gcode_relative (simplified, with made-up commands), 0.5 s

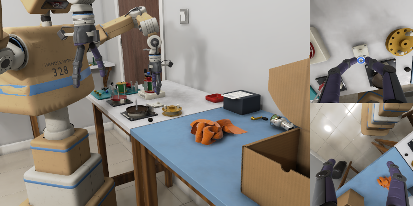R 335 -234 1083, 0 0 -100, 0 100 0, 126, tips 0 -74 146, 0 74 147. L 356 320 899, 0 0 -100, 56 -83 0, 16, tips 0 16 146, 0 -17 146. Base. Camera 769 -939 1236, -31 91 -29, 95 31 -5

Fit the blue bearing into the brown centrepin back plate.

T1 G91 G1 X0.1 Y-0.6 Z-0.2
T2 G91 G1 X-38.6 Y-105.9 Z21.6 A0.0 B0.0 C0.0 S1.4
